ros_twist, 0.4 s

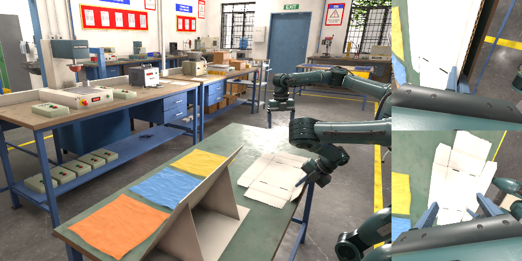R 519 -89 225, -10 0 -100, -87 -48 9, 90. L 374 64 24, 58 0 -81, -81 0 -58, 2. Base. Camera 214 1141 621, 50 -80 -33, -84 -54 1

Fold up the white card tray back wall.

right_twist: {linear: {x: -0.020, y: 0.004, z: 0.027}, angular: {x: -0.06, y: 0.09, z: -0.60}}
right_gripper: {position: 0.086}
left_twist: {linear: {x: -0.013, y: -0.001, z: -0.012}, angular: {x: -0.01, y: -0.59, z: 0.00}}
left_gripper: {position: 0.000}
cmd_vel: {linear: {x: 0.000, y: 0.000}, angular: {z: 0.000}}
